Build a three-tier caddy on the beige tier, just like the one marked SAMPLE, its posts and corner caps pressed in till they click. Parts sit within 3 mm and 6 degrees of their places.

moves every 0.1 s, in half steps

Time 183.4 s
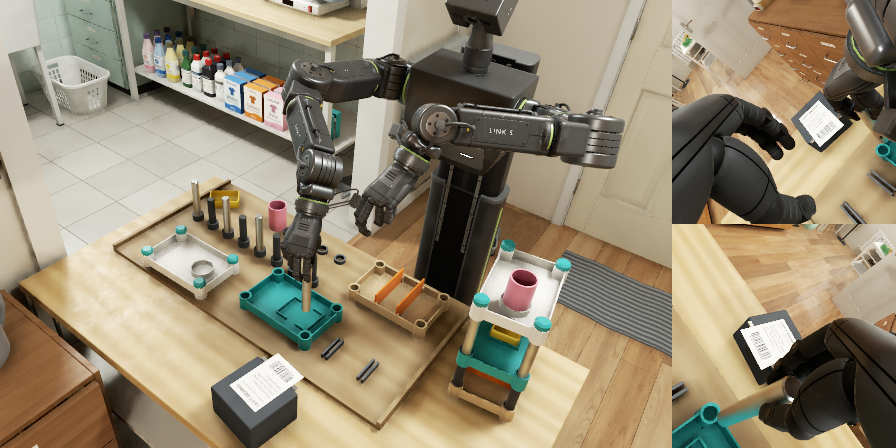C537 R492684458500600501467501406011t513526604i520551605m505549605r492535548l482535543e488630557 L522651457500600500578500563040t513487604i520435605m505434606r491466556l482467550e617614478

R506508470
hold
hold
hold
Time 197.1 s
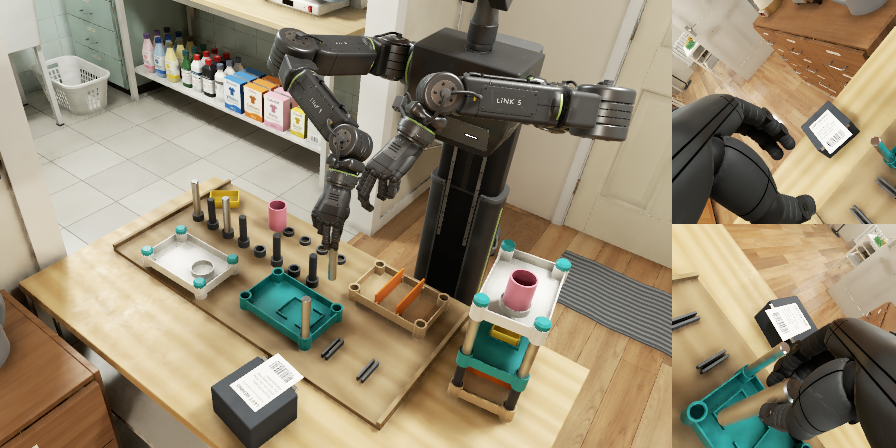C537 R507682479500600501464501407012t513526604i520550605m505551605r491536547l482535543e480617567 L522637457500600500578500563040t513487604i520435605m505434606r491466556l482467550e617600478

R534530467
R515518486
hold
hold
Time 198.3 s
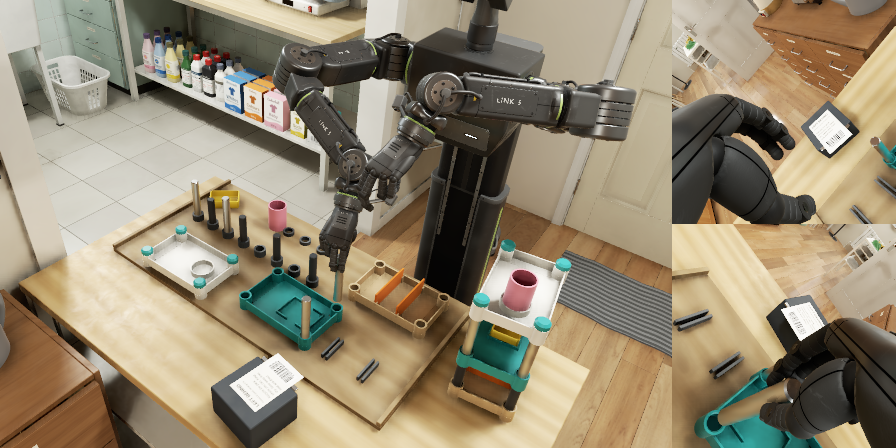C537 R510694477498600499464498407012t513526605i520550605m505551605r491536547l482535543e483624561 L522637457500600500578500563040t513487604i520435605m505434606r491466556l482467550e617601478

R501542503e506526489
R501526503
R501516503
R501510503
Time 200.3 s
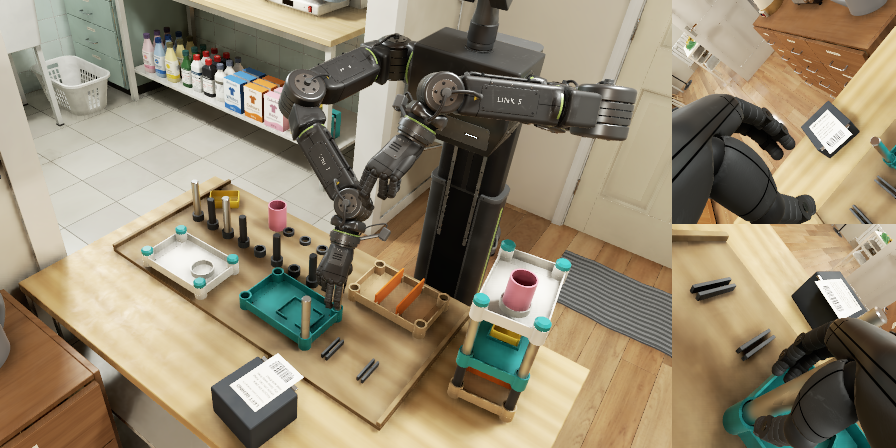C537 R509715475500600499464499407039t512514605i520565605m506566605r492534550l482534545e486637557 L523637458500600500578500563040t513487604i520435605m505434606r491466556l482467550e617600478

R501530503l501498504
R499534504r500500504l500500502
Rr500500504l500500502
R498532506
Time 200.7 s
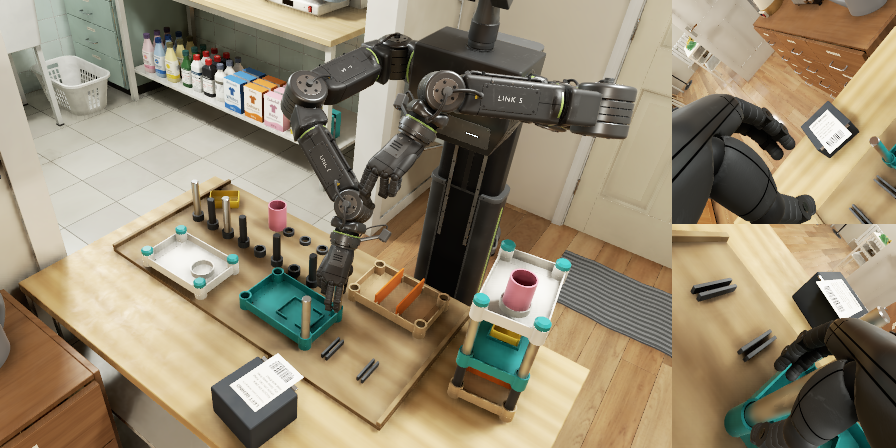C537 R510715475500600499464499407046t512510604i520568605m506569605r492534555l482533549e486639557 L523637458500600500578501563040t513487604i520435605m505434606r491466556l482467550e616601477

hold
R498532506l500500501
hold
R498528506t500502500i500498500m500498500
R498508506t501505500
R498482506t501510499i499495500m500496499r500500498l501500498
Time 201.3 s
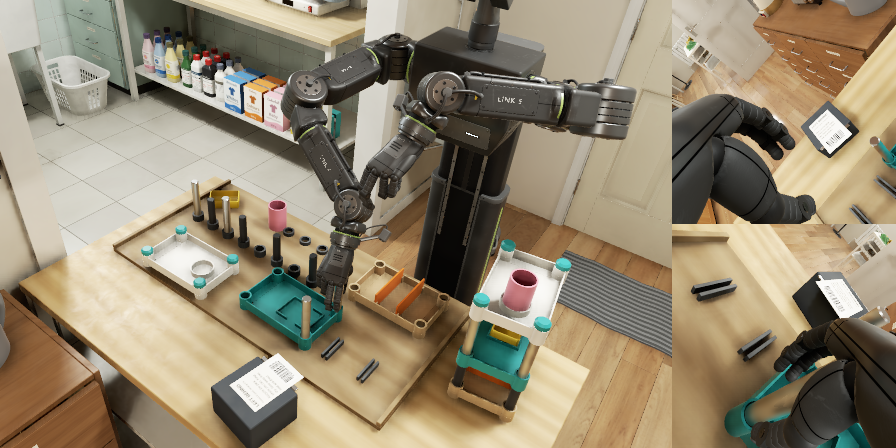C537 R510715475500600499464499407043t512512605i520567605m506568605r492534555l482533550e486638557 L523637458500600500578500563040t513487604i520435605m505434606r491466556l482467550e616601477

R499444504t501513498i499494500m499494499e492458506
R501404503500500500500t500497500i500501500m499500500r500500501l500500501
R503390505m500502501
R501402509t499491501
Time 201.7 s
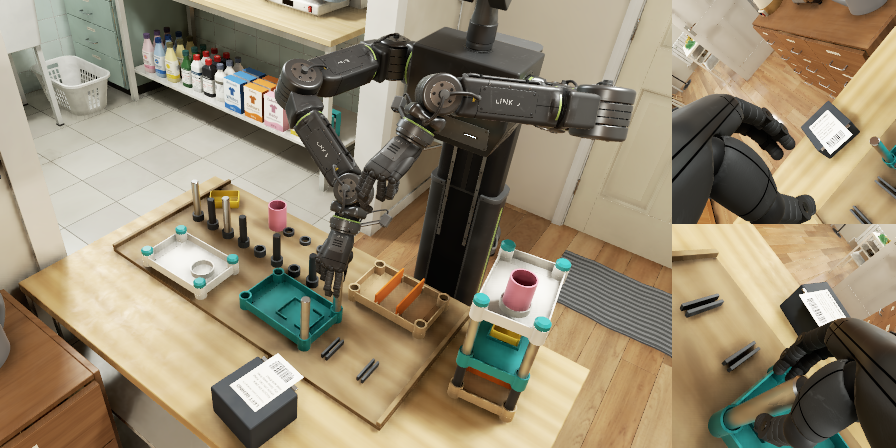C537 R509703475500600500463500407038t513515604i520566605m505565605r492534555l482533550e484630559 L522637457500600500578500563040t513487604i520435605m505434606r491466556l482467550e617600477

R492428516t500496500
R474452527t500499500
R452468549e465474554
R431476572e453478577
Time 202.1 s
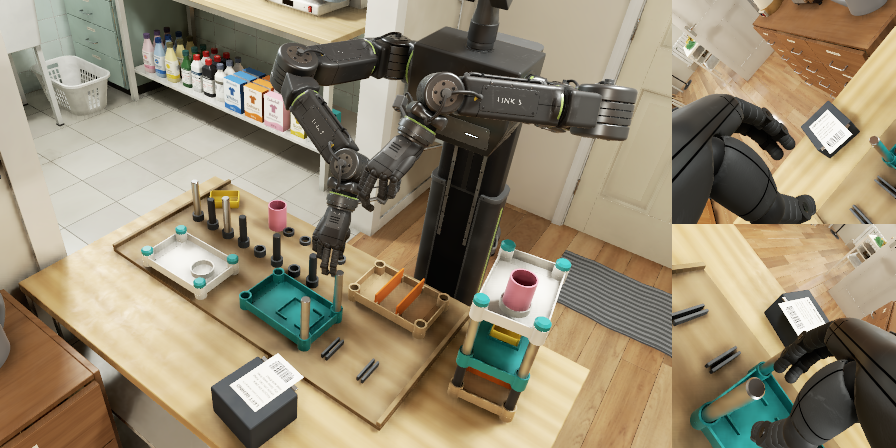C537 R505693479500600500464499407042t513511604i520567605m505566605r492534556l482533550e480624565 L522637457500600500578500563040t513487604i520435605m505434606r491466556l482467550e617600477

R419484589e450480593
R413488595
R410494596
R409496594
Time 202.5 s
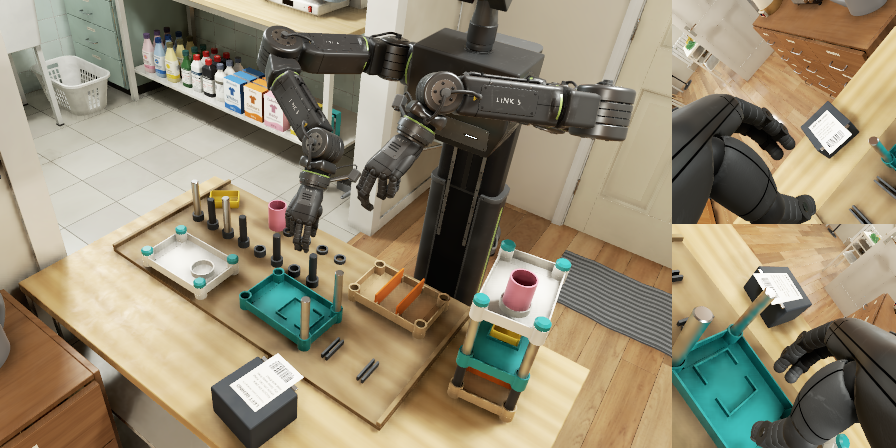C537 R490690495500600499464499407042t513512604i520567605m505566605r492534556l482533550e471621583 L522637458500600500578500563040t513487604i520435605m505434606r491466556l482467550e617601478

R411500595e471500611
R411500595e479504607
R411502595e486502609
R410504596
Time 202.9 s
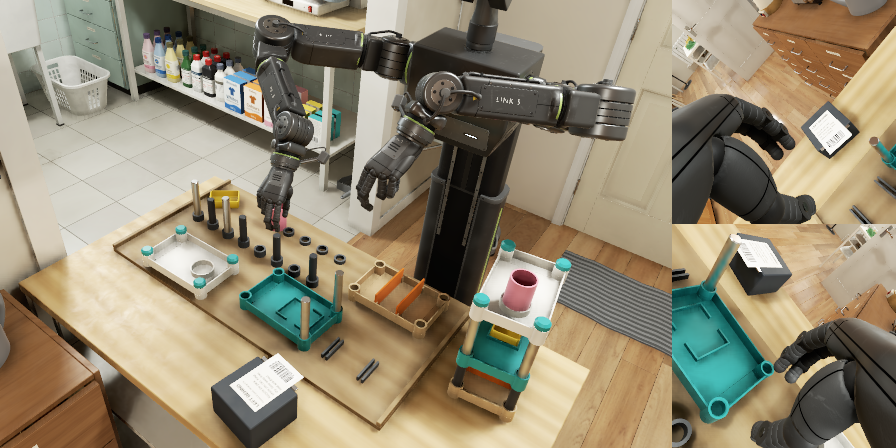C537 R474690511500600499464499407042t513512604i520567605m505566605r492534556l482533550e466622604 L522637457500600500578500563040t513487604i520435605m505434606r491466556l482467550e617600478

R413506595
R414506593
R412508593
R412510593
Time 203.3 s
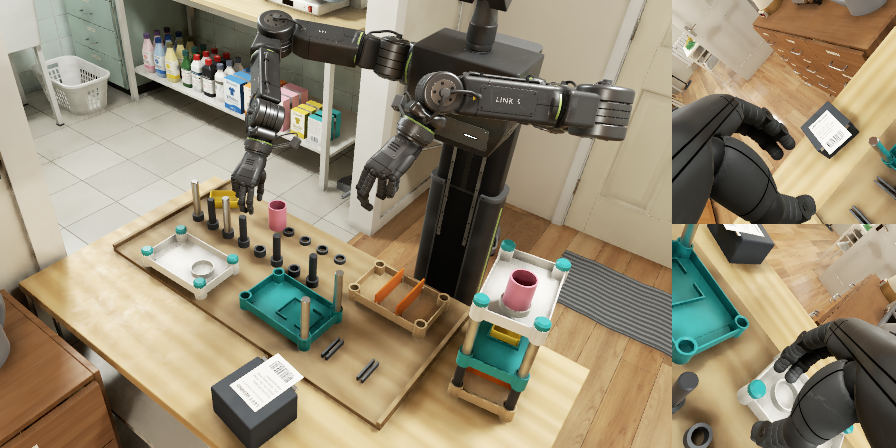C537 R458691528500600499464499407042t513512604i520567605m505566605r492534556l482533550e467625622 L522637458500600500578500563040t513487604i520435605m505434606r491466556l482467550e616601478

R414514591
R420516587
R436520569
R456520549
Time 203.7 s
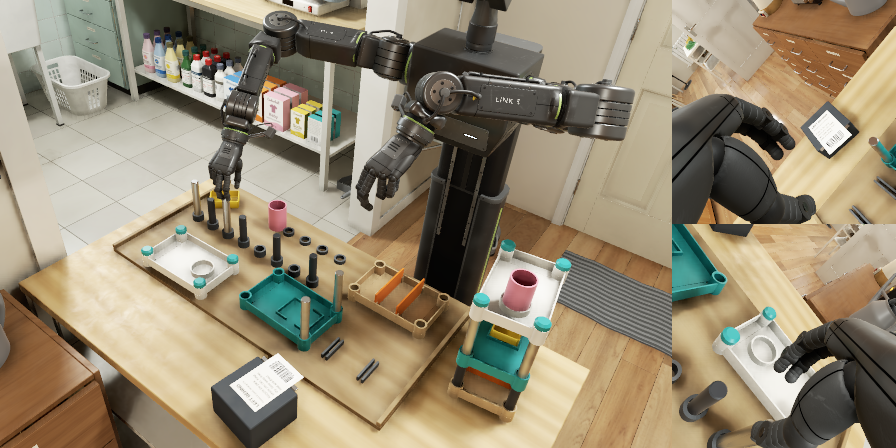C537 R443694543500600499464499407042t513512604i520567605m505566605r492534556l482533550e470629635 L522637458500600500578500563040t513487604i520435605m505434606r491466556l482467550e616601478

R476514526
hold
hold
hold
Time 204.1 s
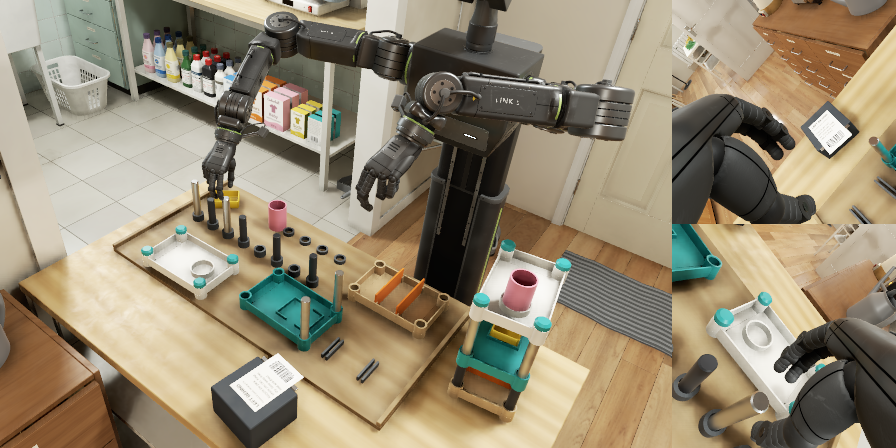C537 R440697546500600500464500407042t513512604i520567605m505566605r492534556l482533550e470630636 L522637458500600500578500563040t513487604i520435605m505434606r491466556l482467550e616601478

hold
R504512501t500505500i500495500m500495500
R506528500
R506542500t500505500i500495500m500495500
R504546499t500504500i500496500m500495500
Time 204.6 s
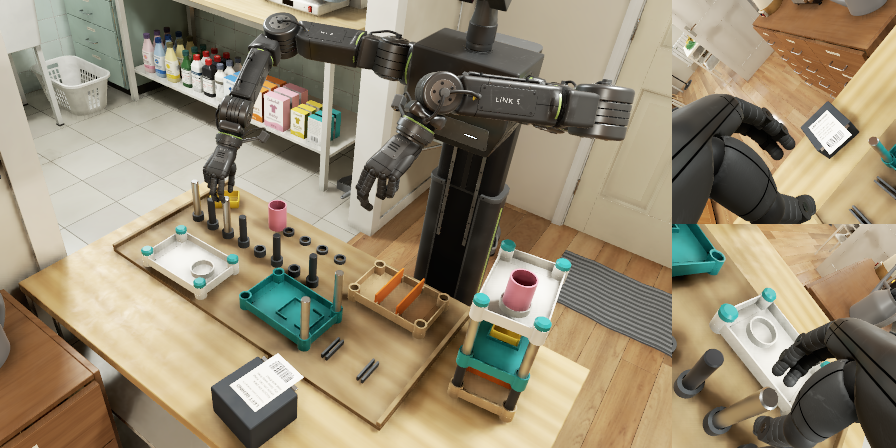C537 R440701546500600500464500407033t513516604i520562605m505562605r492534556l482533550e470631635 L522637458500600500578500563040t513487604i520435605m505434606r491466556l482467550e616601478

R504540501t500504500i500496500m500495500
R504530501t500504500i500496500m500495500
R504516501t500504500i500496500m500495500
Rt500504500i500496500m500495500
